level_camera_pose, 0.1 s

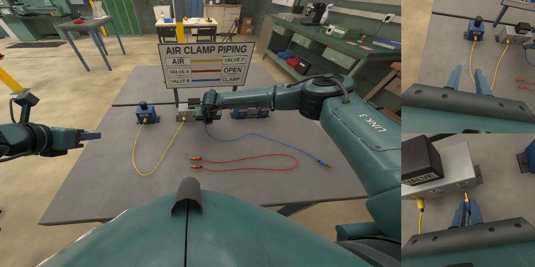R 29 464 506, -4 87 49, 100 1 6, 13. L -347 316 277, 9 71 70, 99 -1 -12, 32. Base. Head -4 48. Camera 1373, 0 74 67, 100 0 0
R507616377496587549600501506013 L413579319509571570599499488032 B500500500 E500500

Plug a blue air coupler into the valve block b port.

R507616378496587549600501506000 E501499
